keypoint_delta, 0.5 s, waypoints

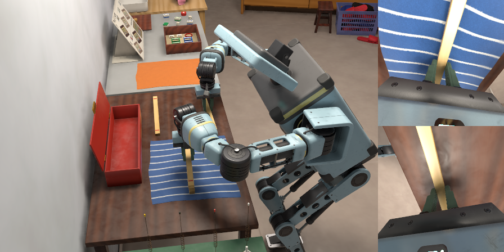R 32 1119 1679, 0 100 0, -99 0 -15, 21. L -59 1103 1311, 1 100 -1, 100 -1 7, 21. Base. Camera 1154, -3 59 81, 100 5 0

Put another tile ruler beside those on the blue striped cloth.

R472469426479500497520500503 L501515500515500503485500500 B500500500
